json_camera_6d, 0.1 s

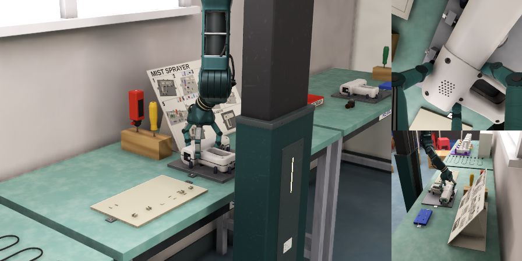R 17 63 1833, -1 95 31, 78 20 -60, 89, tips 0 -53 152, 45 26 152, -47 27 153. Base. Camera 674, 0 -95 -30
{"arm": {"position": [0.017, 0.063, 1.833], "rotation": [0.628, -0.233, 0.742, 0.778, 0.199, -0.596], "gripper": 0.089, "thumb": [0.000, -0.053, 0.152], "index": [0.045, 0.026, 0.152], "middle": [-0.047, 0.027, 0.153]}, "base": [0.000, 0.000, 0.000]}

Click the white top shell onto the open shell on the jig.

{"arm": {"position": [0.017, 0.064, 1.834], "rotation": [0.628, -0.233, 0.742, 0.778, 0.199, -0.596], "gripper": 0.075, "thumb": [0.000, -0.033, 0.149], "index": [0.015, 0.012, 0.145], "middle": [-0.017, 0.015, 0.147]}, "base": [0.000, 0.000, 0.000]}
